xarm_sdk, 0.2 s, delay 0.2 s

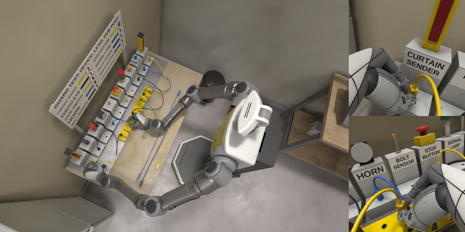R 687 89 71, 56 53 -64, 76 -64 14, 2, tips 16 37 134, 17 61 135, 7 48 68, -11 46 61. L 779 444 70, 47 -53 -71, -76 -65 -2, 2, tips 16 -37 134, 18 -61 135, 7 -49 68, -11 -47 60. Base. Camera 341 439 1580, 4 -34 -94, -91 -40 10
right.set_servo_cartesian([686.8, 89.0, 70.8, 167.6, -49.4, 59.3])
right.set_gripper_position(14)
right.move_thumb(16.3, 36.9, 133.8)
right.move_index(17.3, 61.3, 135.2)
right.move_middle(7.2, 48.2, 68.0)
right.move_ring(-10.8, 46.2, 60.6)
left.set_servo_cartesian([778.7, 443.6, 69.8, -178.6, -45.0, -50.8])
left.set_gripper_position(14)
left.move_thumb(16.3, -37.0, 133.8)
left.move_index(17.5, -61.4, 135.2)
left.move_middle(6.7, -48.6, 68.2)
left.move_ring(-10.6, -46.8, 60.2)
base.move(0.0, 0.0, 0.0)

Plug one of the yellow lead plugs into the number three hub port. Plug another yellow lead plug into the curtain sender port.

right.set_servo_cartesian([686.9, 88.1, 55.9, 167.6, -49.3, 59.2])
right.set_gripper_position(0)
right.move_thumb(20.3, 69.8, 118.7)
right.move_index(24.3, 29.5, 119.0)
right.move_middle(7.1, 47.7, 68.4)
right.move_ring(-10.8, 45.5, 60.9)
left.set_servo_cartesian([777.8, 443.9, 55.4, -178.6, -44.9, -50.8])
left.set_gripper_position(0)
left.move_thumb(20.2, -69.7, 119.0)
left.move_index(23.8, -29.2, 118.4)
left.move_middle(6.7, -48.0, 68.4)
left.move_ring(-10.6, -46.1, 60.6)
